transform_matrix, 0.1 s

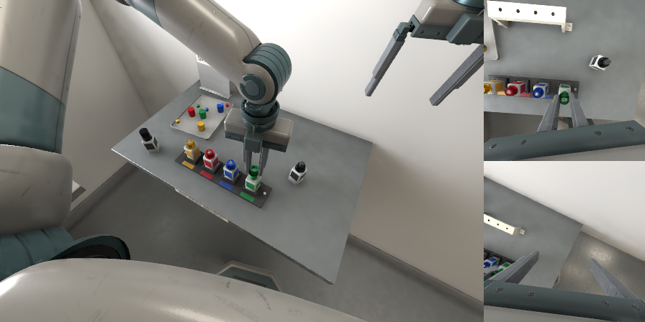R 583 -243 268, 0 0 -100, 0 -100 0, 128. L 405 54 113, 0 0 -100, -7 -100 0, 23. Base. Camera 126 17 537, 56 14 -81, 25 -97 0
right matrix: 1.000 -0.001 -0.001 0.583 -0.001 -1.000 0.000 -0.243 -0.001 0.000 -1.000 0.268; gripper: 0.128
left matrix: 0.998 -0.068 -0.003 0.405 -0.068 -0.998 0.000 0.054 -0.003 0.000 -1.000 0.113; gripper: 0.023
base: 0.000 0.000 0.000

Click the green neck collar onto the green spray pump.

right matrix: 1.000 -0.001 -0.002 0.583 -0.001 -1.000 -0.001 -0.243 -0.002 0.001 -1.000 0.268
left matrix: 0.998 -0.068 -0.001 0.405 -0.068 -0.998 -0.001 0.054 -0.001 0.001 -1.000 0.103; gripper: 0.000
